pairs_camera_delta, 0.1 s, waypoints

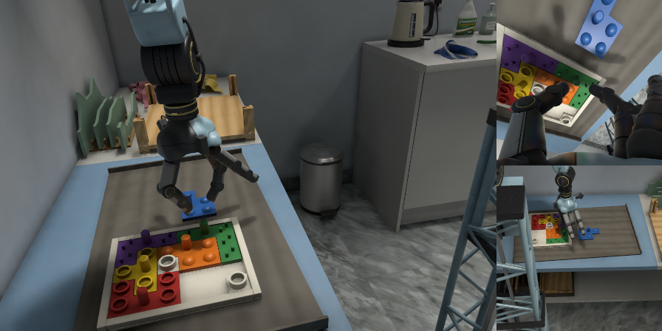R -101 65 755, 10 88 46, 79 -36 50, 35, tips 0 -31 176, 30 120 161, 0 28 178, -30 119 162. Camera 506, -6 -88 -46

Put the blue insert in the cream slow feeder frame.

position x=-21 y=-28 z=+39 rotation rx=-4.0 ry=-42.9 rz=-22.5 grip=-1 thumb thumb_x=+0 thumb_y=+0 thumb_z=+0 index index_x=+0 index_y=+4 index_z=-3 middle middle_x=+0 middle_y=+0 middle_z=+0 ring ring_x=+0 ring_y=+5 ring_z=-4
